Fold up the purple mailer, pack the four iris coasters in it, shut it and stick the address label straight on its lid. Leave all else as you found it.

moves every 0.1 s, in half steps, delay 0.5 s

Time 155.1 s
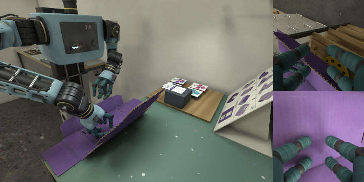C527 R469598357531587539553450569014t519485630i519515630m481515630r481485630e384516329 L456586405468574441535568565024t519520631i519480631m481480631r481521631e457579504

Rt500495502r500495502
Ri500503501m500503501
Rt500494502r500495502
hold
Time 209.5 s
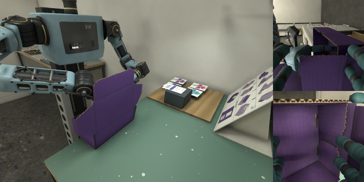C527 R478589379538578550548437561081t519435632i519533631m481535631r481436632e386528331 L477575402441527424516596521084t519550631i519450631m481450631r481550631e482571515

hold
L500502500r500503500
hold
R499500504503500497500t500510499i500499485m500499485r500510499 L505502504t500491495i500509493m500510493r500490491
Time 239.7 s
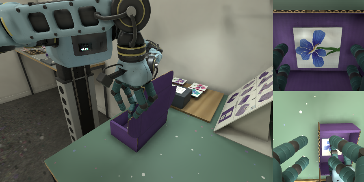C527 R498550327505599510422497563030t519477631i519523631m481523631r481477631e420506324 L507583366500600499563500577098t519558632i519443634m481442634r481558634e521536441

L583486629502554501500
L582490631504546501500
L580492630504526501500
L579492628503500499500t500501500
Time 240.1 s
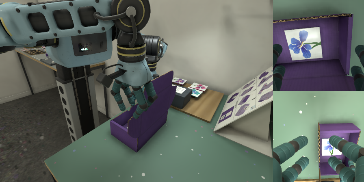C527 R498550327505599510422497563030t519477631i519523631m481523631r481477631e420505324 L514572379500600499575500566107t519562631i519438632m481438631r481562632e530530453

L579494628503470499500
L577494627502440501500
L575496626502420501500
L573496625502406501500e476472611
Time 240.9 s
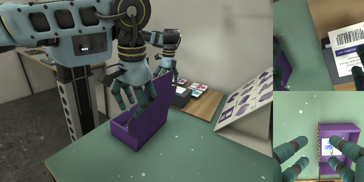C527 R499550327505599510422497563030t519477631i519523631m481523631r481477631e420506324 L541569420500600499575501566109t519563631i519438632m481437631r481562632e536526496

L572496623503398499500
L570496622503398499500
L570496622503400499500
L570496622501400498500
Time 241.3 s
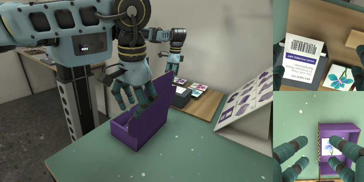C527 R499550327505599510422497563030t519477631i519523631m481523631r481477631e420505324 L553568440500600499527501596109t519563631i519438632m481437631r481562632e530521513

L568500617501404498500
L563506608501410498500
L548524585500428500500
L531550557501452498500
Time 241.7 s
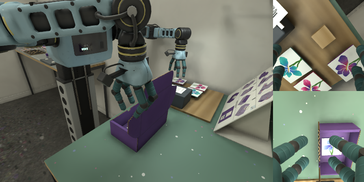C527 R499550327505599510422498563030t519477631i519523631m481523631r481477631e420505324 L565568460500600500469500595109t519563631i519438632m481437631r481562632e523516525

L515556532503474499500
L505540515
hold
hold
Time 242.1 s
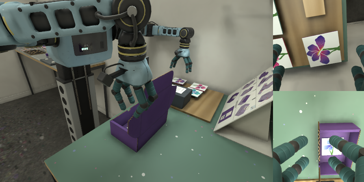C527 R499550327505599510422498563030t519477631i519523631m481523631r481477631e420505324 L576569478500600499426500567109t519563631i519438632m481437631r481562632e519512529

L496500499
hold
hold
hold
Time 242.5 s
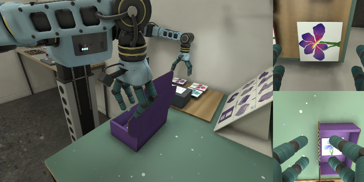C527 R499550327505599510422497563030t519477631i519523631m481523631r481477631e420505324 L579577482500600500419500558109t519563631i519438632m481437631r481562632e519513530

L496498499
L495498496
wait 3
L494530498
L493560495
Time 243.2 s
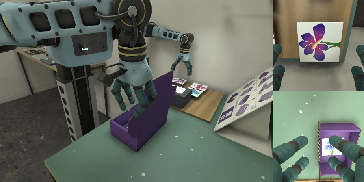C527 R499550327505599510422498563030t519477631i519523631m481523631r481477631e420505324 L579577482500600500419500558109t519563631i519438632m481437631r481562632e519513530

L494576498
L496572499
L497554501
L496538500
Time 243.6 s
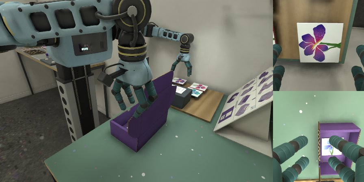C527 R499550327505599510422498563030t519477631i519523631m481523631r481477631e420505324 L579577482500600500419500558109t519563631i519438632m481437631r481562632e519513529

hold
L496508499
hold
hold
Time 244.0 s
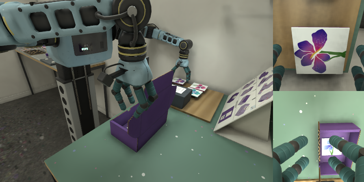C527 R499550327505599510422498563030t519477631i519523631m481523631r481477631e420505324 L578589481500600501419499558109t519563631i519438632m481437631r481562632e520516528

hold
Lt500495500i500505500m500506500r500495500
Lt500489500i500511500m500512500r500489500
Lt500489500m500512500
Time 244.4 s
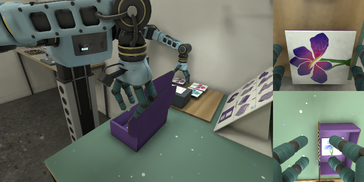C527 R499550327505599510422498563030t519477631i519523631m481523631r481477631e420505324 L578593481500600500419500558109t519563631i519438632m481437631r481562632e521517528

Lt500490499i500510499m500510499r500490499
Lt500499500i500502500m500503501r500498500
Lt500495501i500510502m500511502r500490502
Lt500490503i500519503m500519503r500483503
Lt500489502m500520502r500482502
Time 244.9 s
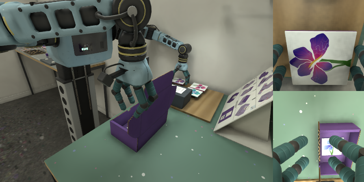C527 R499550327505599510422498563030t519477631i519523631m481523631r481477631e420505324 L578593481500600500419500558095t519556632i519444632m481444631r481556632e521517528

Lm500518502r500482502
Lt500489501
hold
Li500517501
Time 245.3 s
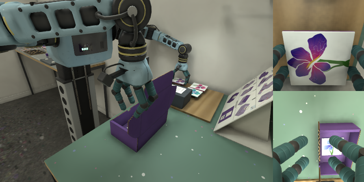C527 R499550327505599510422498563030t519477631i519523631m481523631r481477631e420505324 L578593481500600500419500558091t519554631i519447631m481447631r481554631e521517528

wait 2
L498488499
L498472499
L498440499
L496412499
L490398492500506500500
L484400481500516500500
L470420456500538500500
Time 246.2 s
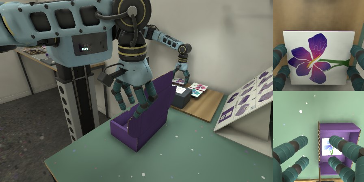C527 R499550327505599510422498563030t519477631i519523631m481523631r481477631e420505324 L578592481500600500419500558090t519553632i519447632m481447632r481553632e520516528

L456444431500558500500
L440468406499580502500
L430484389499594502500
L424492380500602500500
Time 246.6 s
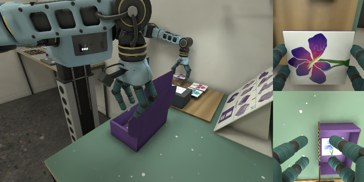C527 R499550327505599510422498563030t519477631i519523631m481523631r481477631e420505324 L578579480500600500420500560090t519553632i519447632m481447632r481553632e519513530

L421496377500604500500e541532445
L421498377500604500500e546530432
L421498377499604502500e545534423
L421498377499604502500e545534412
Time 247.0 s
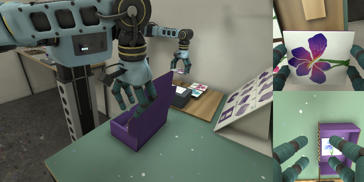C527 R499550327505599510422497563030t519477631i519523631m481523631r481477631e420505324 L571570469500600500445500583090t519553632i519447632m481447632r481553632e522515527

L421498377499606502500
L421498377500606500500
L421498377498604499500
L420500376498598499500
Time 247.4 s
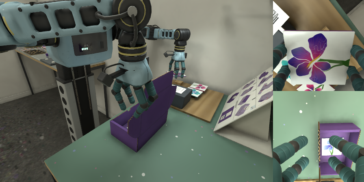C527 R499550327505599510422498563030t519477631i519523631m481523631r481477631e420506324 L558570448500600500501500600090t519553632i519447632m481447632r481553632e528520517

L420500376497588501500
L420502376499566502500
L420504376498540499500
L420506374498506499500
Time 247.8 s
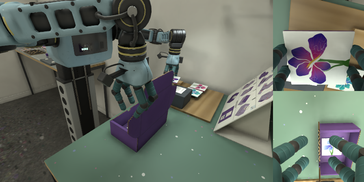C527 R499550327505599510422498563030t519477631i519523631m481523631r481477631e420505324 L546569428500600501558499581090t519553632i519447632m481447632r481553632e535525500

L418510374498480499500e477508366
L418512374498460499500e466504367
L418512374498448499500
L420514376498444499500
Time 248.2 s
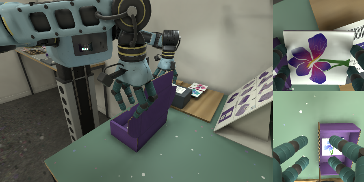C527 R499550327505599510422498563030t519477631i519523631m481523631r481477631e420505324 L533570407500600501589500546090t519553632i519447632m481447632r481553632e537529479

L424516382496444499500
L441530404496456499500
L462540433496472499500
L482534465
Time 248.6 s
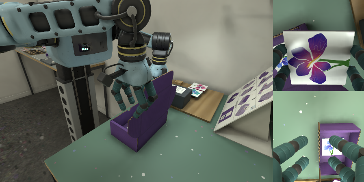C527 R499550327505599510422498563030t519477631i519523631m481523631r481477631e420505324 L519572386500600501584499554090t519553632i519447632m481447632r481553632e532530457

L494520487496492500500
hold
hold
hold
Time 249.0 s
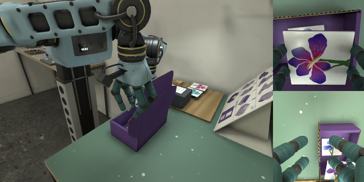C527 R498550327505599510422498563030t519477631i519523631m481523631r481477631e420505324 L508575367500600501567499575090t519553632i519447632m481447632r481553632e522531440

hold
hold
hold
L502500505
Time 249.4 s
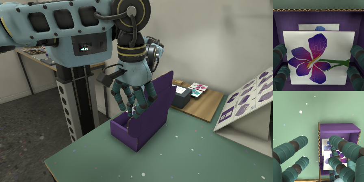C527 R499550327505599510422498563030t519477631i519523631m481523631r481477631e420505324 L506579364500600500563500577090t519553632i519447632m481447632r481553632e521532439

hold
L502500505
hold
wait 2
L500526504
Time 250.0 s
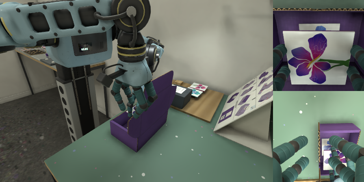C527 R498550327505599510422498563030t519477631i519523631m481523631r481477631e420505324 L507579364500600500563500578090t519553632i519447632m481447632r481553632e521532439

L501552503
L501572503
L499574502500500500500
L499568504
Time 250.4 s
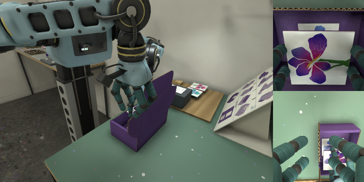C527 R498550327505599510422498563030t519477631i519523631m481523631r481477631e420505324 L507579364500600500563500578090t519553632i519447632m481447632r481553632e521532439

L499558504
L499544504
L499528502
L499514502
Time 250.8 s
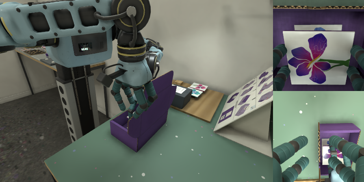C527 R499550327505599510422498563030t519477631i519523631m481523631r481477631e420505324 L507589364500600500563500578090t519553632i519447632m481447632r481553632e520536440

L499506502
hold
hold
hold
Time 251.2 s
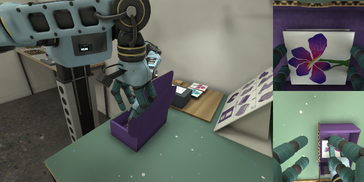C527 R498550327505599510422498563030t519477631i519523631m481523631r481477631e420505324 L507597364500600500563500578090t519553632i519447632m481447632r481553632e518540440

Lt500495501i500509501m500509501r500491501
Lt500499500i500499500m500501500r500501500
Lt500502500i500498500m500498500r500502500
Lt500504500i500496500m500496500r500504500
Lt500508500i500493500m500493500r500507500
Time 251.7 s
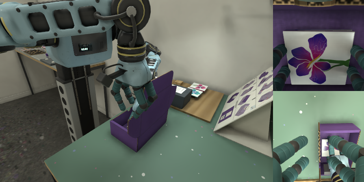C527 R498550327505599510422498563030t519477631i519523631m481523631r481477631e420505324 L507598364500600500563500578092t519554632i519446632m481446632r481554632e518540440

Lt500507500i500493500m500493500r500507500
hold
Li500498499r500502499
L499496504i500499499
L499492504
L499472504
L498442506
